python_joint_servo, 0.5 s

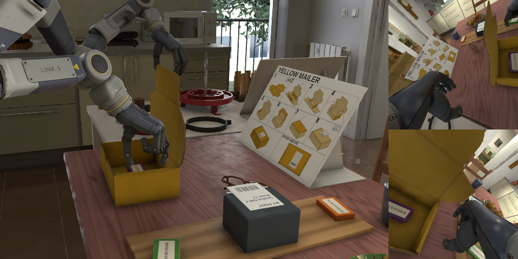R joints 7 -39 -36 121 -49 -62 51, 270 -109 880, 0 1 -100, 94 -35 -1, 39, tips 15 10 124, 15 84 125, 6 44 74, -10 40 66, -21 39 60. L joints 24 39 -5 80 39 -106 -64, 522 260 1005, -2 3 -100, -50 87 3, 47, tips 15 -16 124, 21 -78 125, 4 -78 125, -13 -78 122, -28 -80 110. Torso joints 682. Base. Camera -99 -899 1219, 51 81 -30, 85 -53 1
right.servo_j([0.131, -0.687, -0.627, 2.114, -0.859, -1.080, 0.889])
right.gripper.move(0.039)
right.move_thumb(0.015, 0.010, 0.124)
right.move_index(0.015, 0.084, 0.125)
right.move_middle(0.006, 0.044, 0.074)
right.move_ring(-0.010, 0.040, 0.066)
right.move_little(-0.021, 0.039, 0.060)
left.servo_j([0.412, 0.678, -0.086, 1.390, 0.686, -1.858, -1.117])
left.gripper.move(0.047)
left.move_thumb(0.015, -0.016, 0.124)
left.move_index(0.021, -0.078, 0.125)
left.move_middle(0.004, -0.078, 0.125)
left.move_ring(-0.013, -0.078, 0.122)
left.move_little(-0.028, -0.080, 0.110)
torso.move(0.682)
base.move(0.000, 0.000, 0.000)

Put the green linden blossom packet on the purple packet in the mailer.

right.servo_j([-0.019, -0.924, -0.098, 2.256, -0.527, -0.820, 0.774])
right.gripper.move(0.043)
right.move_thumb(0.015, 0.007, 0.124)
right.move_index(0.015, 0.087, 0.125)
right.move_little(-0.021, 0.040, 0.059)
left.servo_j([0.412, 0.678, -0.086, 1.390, 0.686, -1.857, -1.117])
left.move_index(0.021, -0.077, 0.126)
